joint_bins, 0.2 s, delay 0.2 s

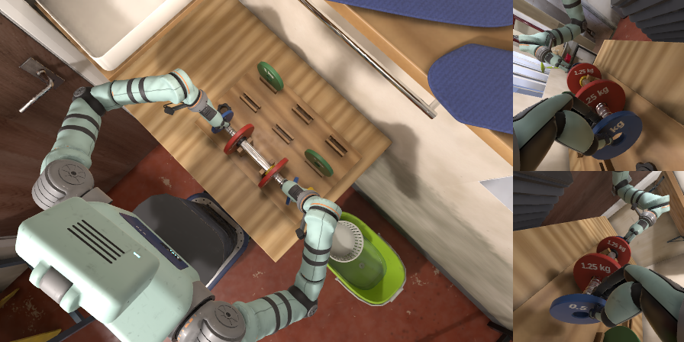R joints 31 35 -8 117 110 -117 -3, 432 -167 117, 13 -1 -99, 7 100 0, 4, tips 6 30 103, 18 43 104, 4 49 106. L joints 40 50 -28 115 103 -85 -23, 456 140 115, 29 -2 -96, 7 100 0, 4, tips 13 -28 104, 17 -45 105, 3 -45 105. Torso joints 239. Base. Camera 313 -148 1067, 10 10 -99, 65 -76 -1

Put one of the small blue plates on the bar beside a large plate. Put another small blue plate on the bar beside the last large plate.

131 127 125 124 131 127 124 0 128 128 128 128 128 128 128 126 126 130 126 126 128 128 128 129 0 128 128 128 128 128 128 128 128 128 128 128 128 128
